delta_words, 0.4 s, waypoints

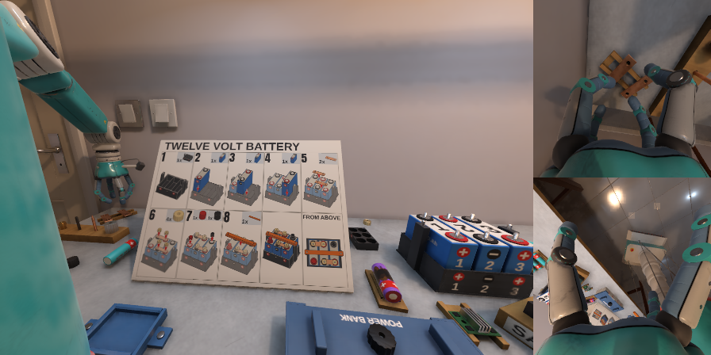R 456 -1 -172, 0 100 0, -99 0 -16, 126, tips 0 -75 122, 96 0 108, 0 74 123, -98 0 106. L -503 214 564, 0 100 0, 81 0 -58, 79, tips 0 46 123, 21 0 123, 0 -46 123, -22 0 123. Base. Head 46 14. Camera 283, 0 25 97, 100 0 0

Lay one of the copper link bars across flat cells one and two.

R right 0i502500498m500501499r500500500 L right 6 down 53 away 7 tipleft 1 open 1t500500500i500500500m500500500r499500500 B500500500
